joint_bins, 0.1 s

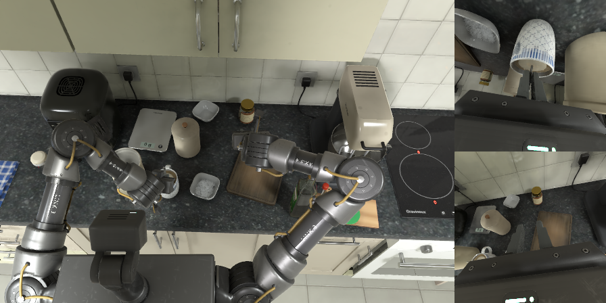R joints 142 44 -119 129 -65 -15 -11, 559 -279 314, 76 4 -64, 6 -100 0, 26. L joints 119 -7 -118 126 -70 -30 -147, 499 13 121, 67 -12 -74, 17 99 0, 6. Torso joints 750. Base. Camera -113 -193 1223, 55 -2 -84, -1 -100 2

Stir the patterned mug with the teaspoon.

128 128 128 128 128 128 128 59 128 128 128 128 128 128 128 15 128 128 128 128
